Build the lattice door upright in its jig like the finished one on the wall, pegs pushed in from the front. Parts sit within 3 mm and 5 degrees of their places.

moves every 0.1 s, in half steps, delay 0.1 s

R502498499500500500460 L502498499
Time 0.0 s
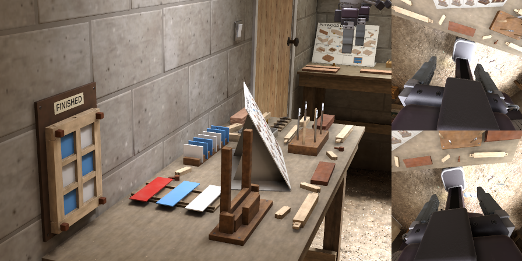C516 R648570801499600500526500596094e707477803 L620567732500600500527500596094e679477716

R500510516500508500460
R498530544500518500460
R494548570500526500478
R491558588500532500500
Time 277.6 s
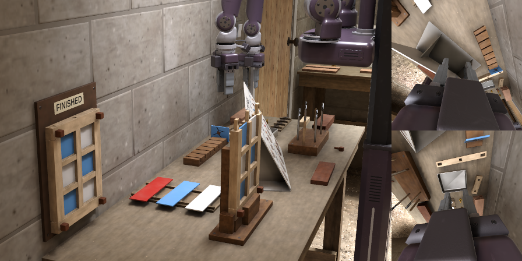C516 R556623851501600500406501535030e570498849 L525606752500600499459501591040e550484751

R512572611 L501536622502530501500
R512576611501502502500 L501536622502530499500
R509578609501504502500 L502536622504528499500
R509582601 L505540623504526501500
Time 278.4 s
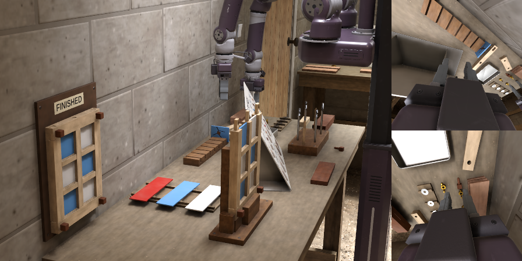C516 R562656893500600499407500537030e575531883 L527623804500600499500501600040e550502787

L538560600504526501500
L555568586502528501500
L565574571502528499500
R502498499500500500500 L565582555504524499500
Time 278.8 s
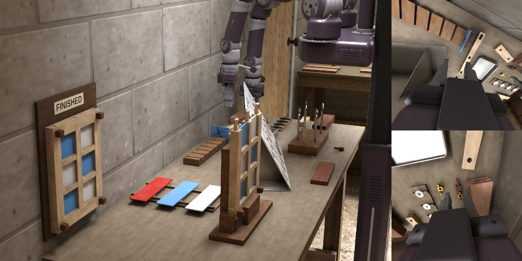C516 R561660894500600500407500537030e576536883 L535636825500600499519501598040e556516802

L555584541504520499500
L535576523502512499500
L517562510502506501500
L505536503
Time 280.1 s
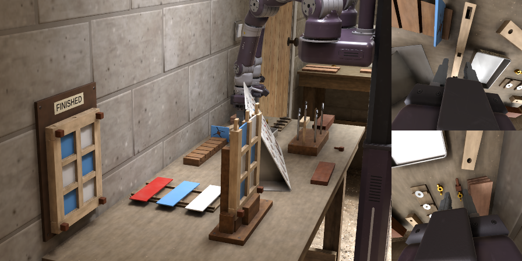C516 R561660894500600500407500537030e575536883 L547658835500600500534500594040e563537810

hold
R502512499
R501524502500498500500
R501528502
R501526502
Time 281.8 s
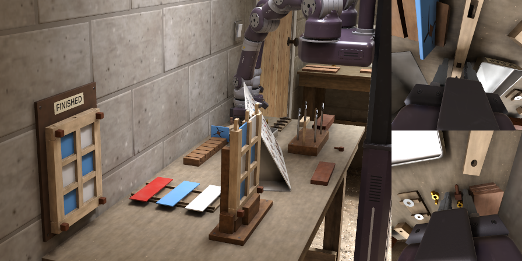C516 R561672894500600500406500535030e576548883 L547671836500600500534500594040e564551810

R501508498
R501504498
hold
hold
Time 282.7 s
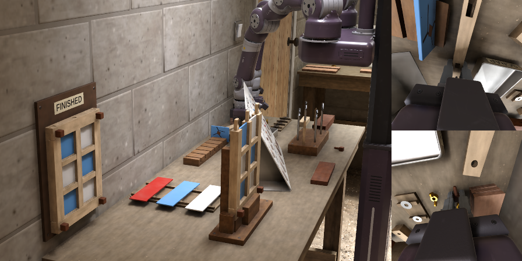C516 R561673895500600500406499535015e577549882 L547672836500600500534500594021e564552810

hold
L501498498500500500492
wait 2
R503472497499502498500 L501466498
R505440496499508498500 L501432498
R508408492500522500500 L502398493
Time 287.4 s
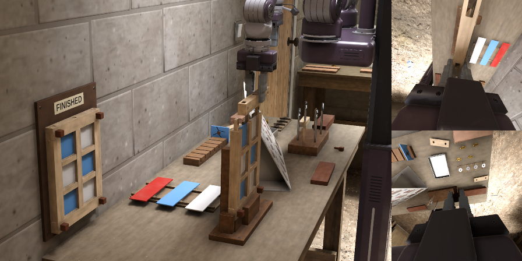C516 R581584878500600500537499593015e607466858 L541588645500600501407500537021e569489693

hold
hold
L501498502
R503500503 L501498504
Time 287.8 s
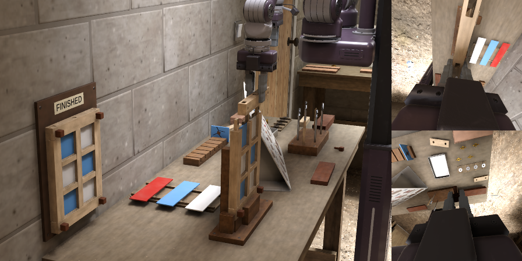C516 R581584878500600500537499593015e607466858 L541588645500600501407500537021e569489692

R504500505 L502498506
L504496505
hold
hold
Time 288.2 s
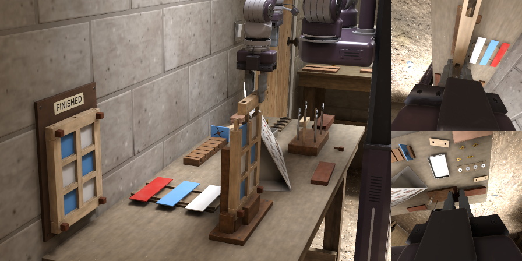C516 R581584878500600500537500593015e607466858 L541588646500600501407500537021e569489693

hold
L490504509
L480508516498500501500
L480506516
R501500504 L486504510
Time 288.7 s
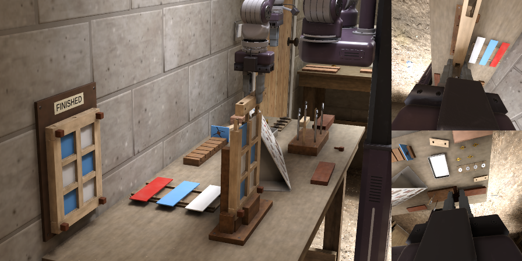C516 R581584878500600500537499593015e607466858 L539589647500600501407500537021e568489693

L495508504
L501512502
L502516501
L502516501
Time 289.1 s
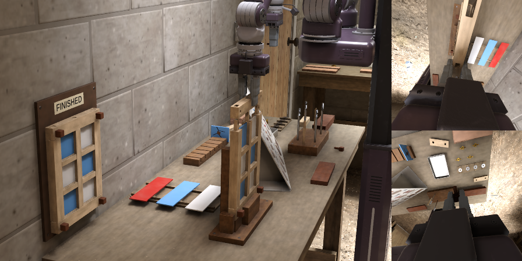C516 R581584878500600500537499593015e607466858 L537591648500600500407500537021e566491693

L501510502
hold
hold
hold
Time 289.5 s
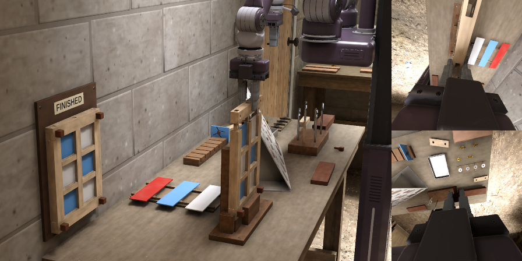C516 R581584878500600500537499593015e607466858 L537594648500600500407500537021e565492693

L502514501
L502528501
L502528501
L502518501
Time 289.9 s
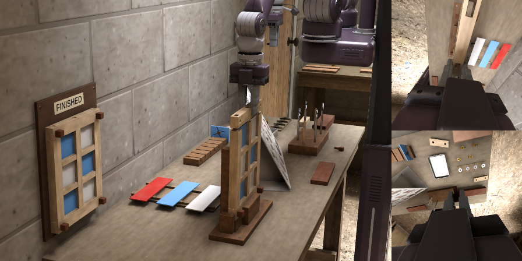C516 R581584878500600500537500593015e607466858 L537598648500600500407500537021e565494692

hold
L503502503
hold
hold
L501504504500500500518
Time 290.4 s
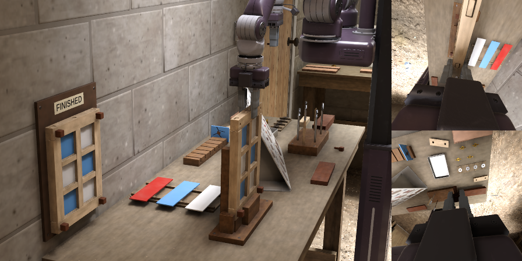C516 R581584878500600500537500593015e607466858 L537599648500600500407500537021e565496691

hold
hold
L502496501
hold
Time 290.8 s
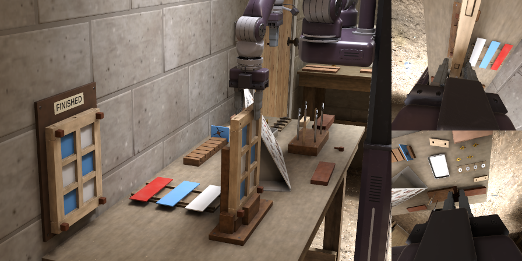C516 R581584878500600500537499593015e607466858 L537600648500600500407500537039e564496691

hold
hold
hold
L502480499
L502458501
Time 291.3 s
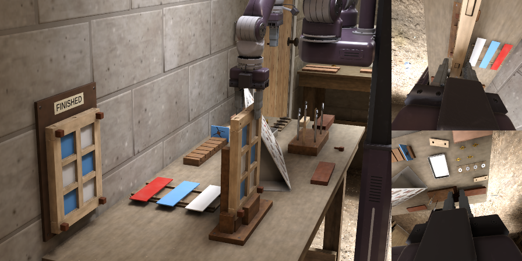C516 R581584878500600500537499593015e607466858 L537600648500600500407500537039e564496691

L501440502
L501432504
L502430501
L502436499
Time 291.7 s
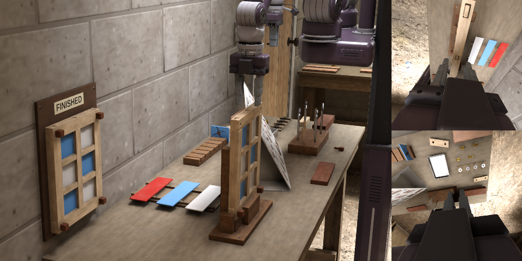C516 R581584878500600500537499593015e607466859 L537589648500600500407500537039e566489694

L502462499
L502486501
hold
hold
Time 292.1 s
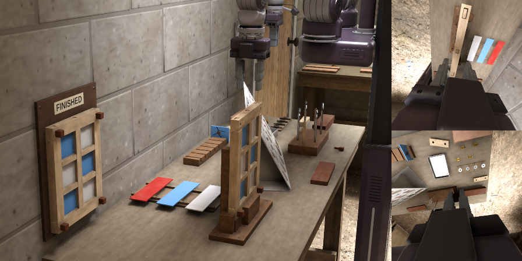C516 R581584878500600500537499593015e607466858 L537580648500600500407500537039e568485696

hold
B499503500
B496509500
B493517500
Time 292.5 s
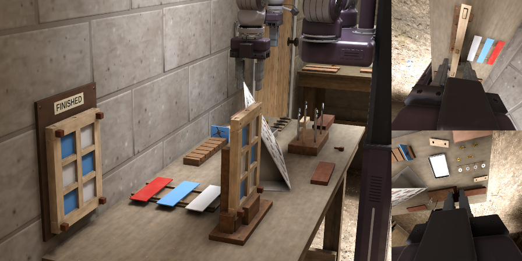C516 R581584878500600500537500593015e607466858 L537580648500600500407500537039e568485696

B490524500
B488531500
B486537500
B483543500
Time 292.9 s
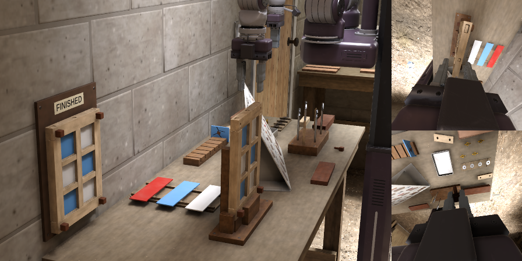C516 R581584868500600500537500593015e607466848 L537580638500600500407500537039e568485686

B481548500
B479553500
B477557500
B475561500
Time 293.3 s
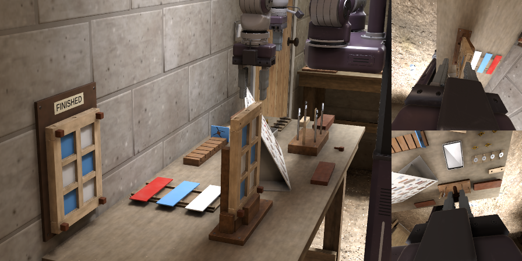C516 R581584847500600500537500593015e607466826 L537580617500600500407500537039e568485664

B475564501
B475565501
B474567500
B473567500
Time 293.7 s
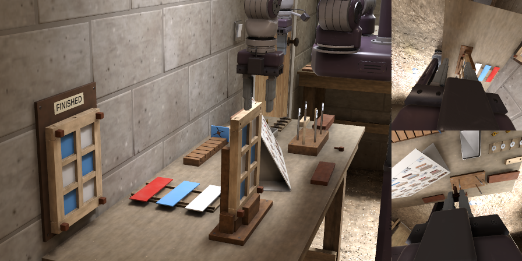C516 R581584817500600500536500593015e607466797 L537580587500600500407500537039e568485635

R502500501 B474566500
B474565500
B475564500
B476560500
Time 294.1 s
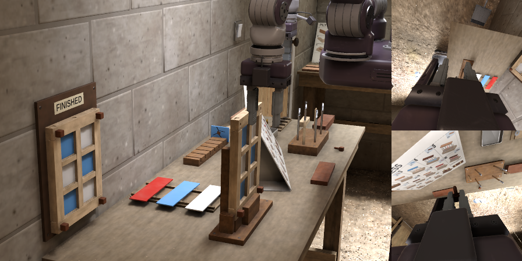C516 R581584786500600500536499593015e607466766 L537580556500600500407500537039e568485604

B477559500
B478554500
B480550501
B483543501
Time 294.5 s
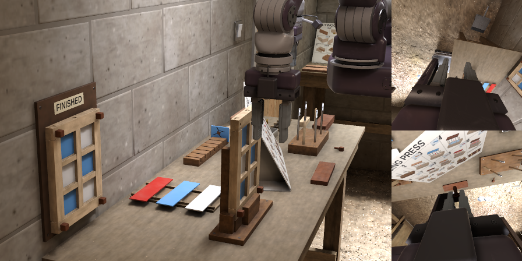C516 R580584759500600500537500593015e607466739 L537580529500600500407500537039e568485577

L504496505 B485539500
B487532500
B490525500
B492519500
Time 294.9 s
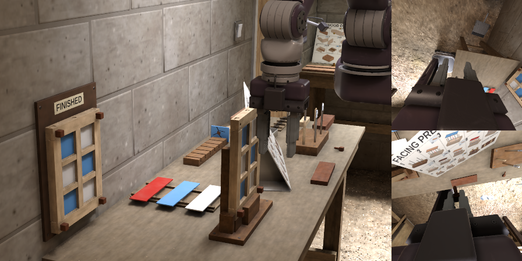C516 R581584740500600501536499593015e607466721 L537581510500600501407500537039e568485559

B495512500
hold
hold
hold
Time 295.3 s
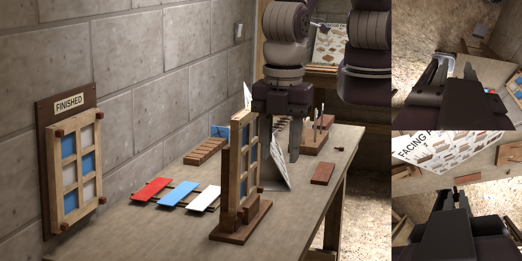C516 R581584734500600501536499593015e607466715 L537581504500600501407500537039e569485553

hold
hold
hold
hold
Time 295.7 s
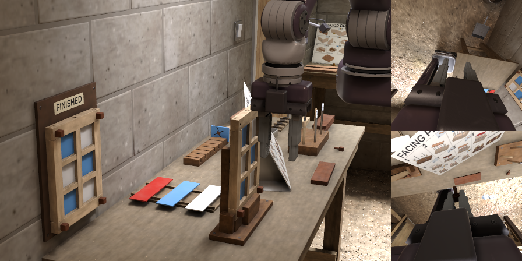C516 R581584735500600500536500593015e607466715 L537580505500600500407500537039e568485553

hold
hold
hold
R493502467500492500500
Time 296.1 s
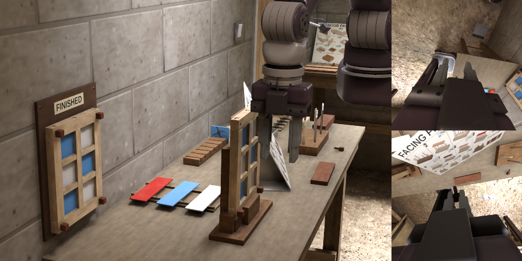C516 R581584735500600500536499593015e607466715 L537580505500600500407500537039e568485553

R482504428500484500500
R475506403500480500500
R471508388498480501500
R469510382497482503500
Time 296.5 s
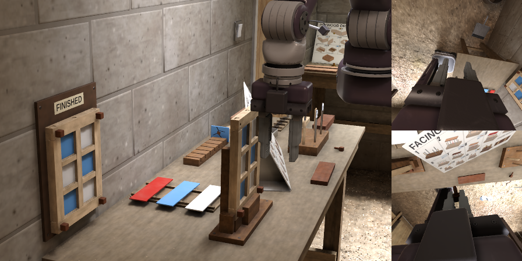C516 R577585722501600501528498596015e604465708 L537580505500600500407500537039e568485553

R469510382497484503500
R471510379496486501500
R469510380496490501500
R468510376
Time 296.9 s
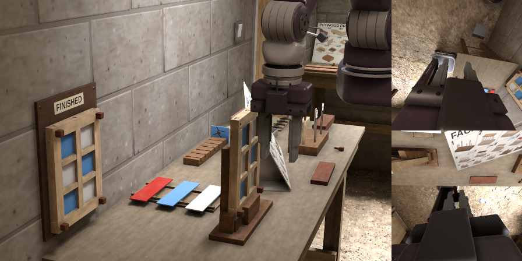C516 R570587697500600502516498599015e598467695 L537580505500600500407500537039e568485553

R468510376
R468510378496504501500
R468510378496508501500 L502498501
R468510378496510501500
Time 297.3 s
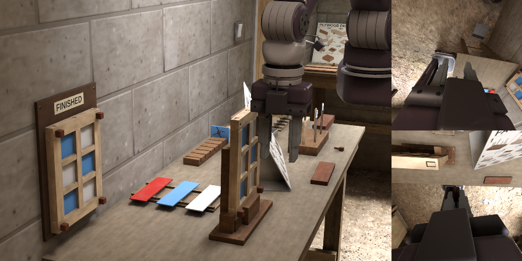C516 R563590671500600501515499599015e593471679 L537580505500600500407500537039e568485553

R468510378498512501500
R468510376498514501500
R468510376496514501500
R465512379496514501500
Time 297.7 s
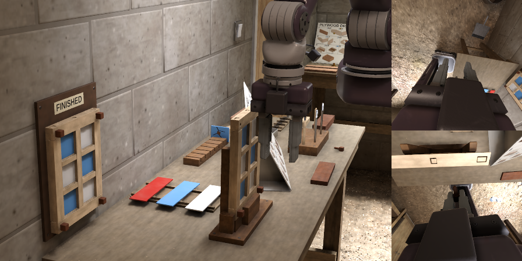C516 R555592645501600501523499597015e589478664 L537580505500600500407500537039e569485553

R460514386496512501500
R454520407498514501500
R451522437498514501500
R453522472497510503500
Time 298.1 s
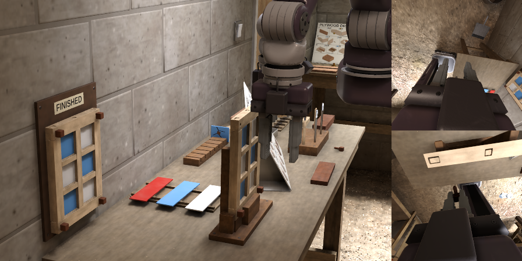C516 R547595621501600501532499595015e585489652 L537580504500600500407500537039e569485553

R460518499
R475512509
hold
hold
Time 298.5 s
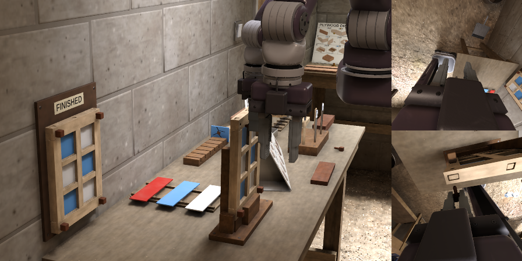C516 R538599618500600499537500593015e580497650 L537580505500600500407500537039e569484553

hold
hold
hold
R497498505
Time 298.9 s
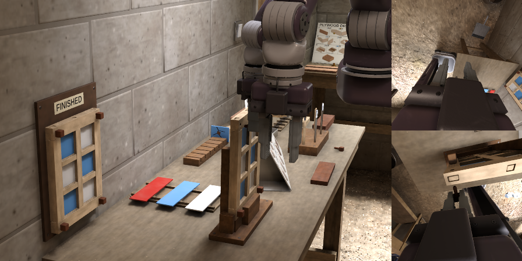C516 R538599618500600499537501593015e580497650 L537580504500600500407500537039e569485553

R494496510
R494496508
R493498506
R489500507
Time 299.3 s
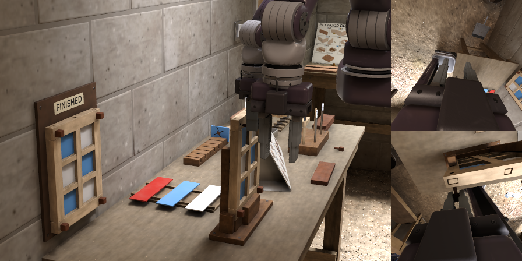C516 R537599619500600499537501593015e579497651 L537580505500600500407500537039e569485553

R486498508500500500500
R486498508
R484498509
hold
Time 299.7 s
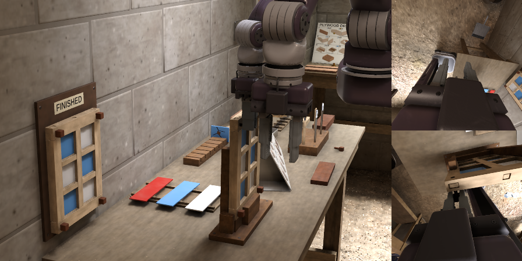C516 R535599620501600499536500593015e578498652 L538580504500600500407500537039e569485553

R491500505
hold
hold
R499500502500500500513
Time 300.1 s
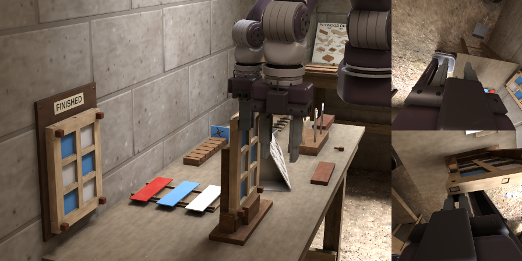C516 R533599621501600500537500593015e577499652 L537580505500600500407500537039e569485553

hold
hold
hold
R508496500
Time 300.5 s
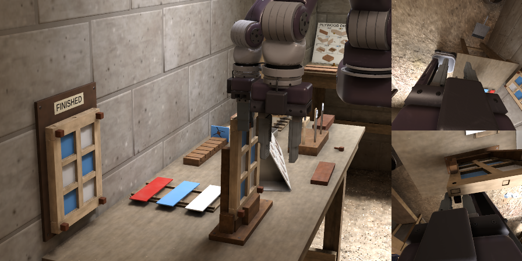C516 R532599621501600500537500593028e577499652 L537581504500600500407500537039e569485553

R535494490
R557490482
R546492485501500502500
R519496495
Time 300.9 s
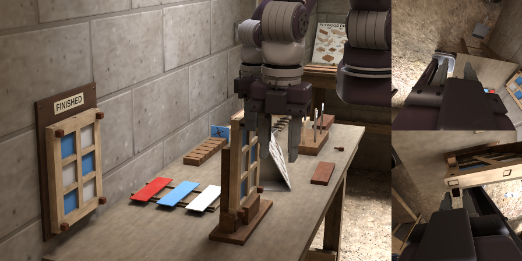C516 R538598619500600500537500593028e580496651 L537580505500600500407500537039e569485553

hold
hold
hold
R502498501500500500472
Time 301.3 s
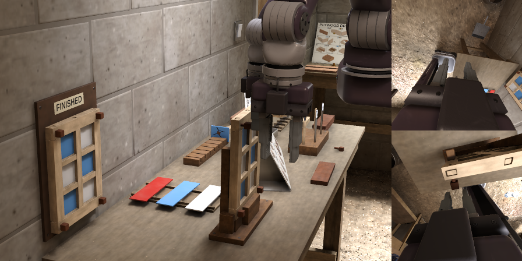C516 R540598618500600500537500593028e582495650 L537580504500600500407500537039e569485553

hold
hold
hold
R501500504
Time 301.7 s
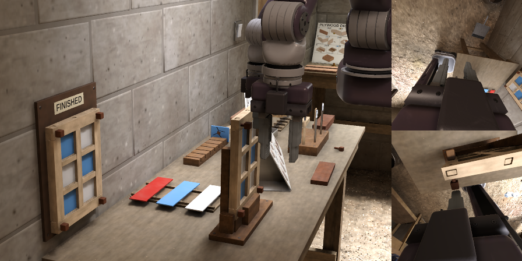C516 R541598618500600500537500593000e582495650 L537580504500600500407500537039e569485553

R493500506
R486498508
R484498509
R484498509
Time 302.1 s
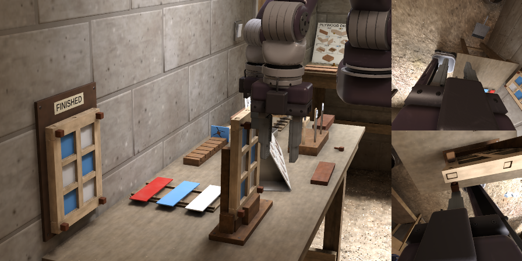C516 R539598619500600500537500593000e581496650 L537580504500600500407500537039e569485553

R482498509
R480498510
R478500510
R478500510
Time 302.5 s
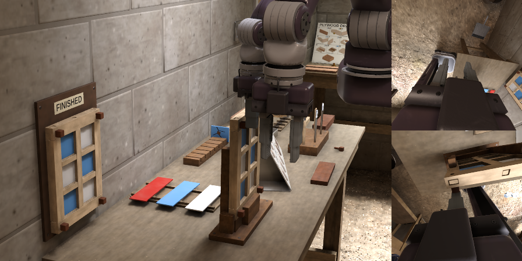C516 R536598620501600500537500593000e579497651 L538580504500600500407500537039e569485553

R478500510
R478500510
hold
hold
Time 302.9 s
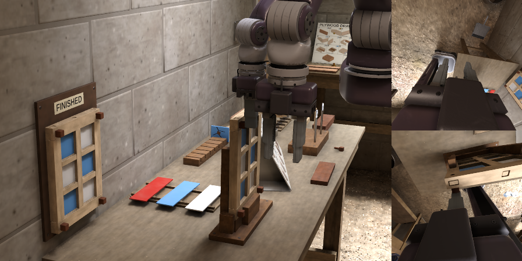C516 R536598620502600500537500593000e578498652 L539580504500600501407500536039e569485553

R472500512
R468500513
hold
R466500513
